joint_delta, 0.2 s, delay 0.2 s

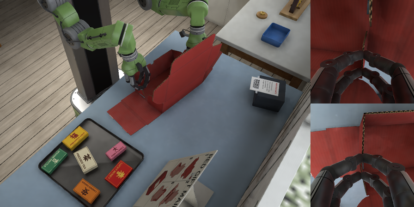R joints -7 -7 32 100 126 149 41, 475 -121 102, 18 13 -97, 3 99 14, 0, tips 18 -4 146, 18 6 146, -18 4 146, -18 -8 146. L joints -3 -5 42 79 143 125 53, 549 140 88, 26 -14 -96, 0 99 -14, 0, tips 18 6 146, 18 -3 145, -18 -6 147, -18 5 147. Torso joints 701. Base. Camera 1061 -603 976, -43 42 -80, 69 73 1

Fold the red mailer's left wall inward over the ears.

R513605483340488534463500t500505498i500492497m500492496r500508497 L499501497499502495502501t500494497i500506497m500510495r500489495 B500500500
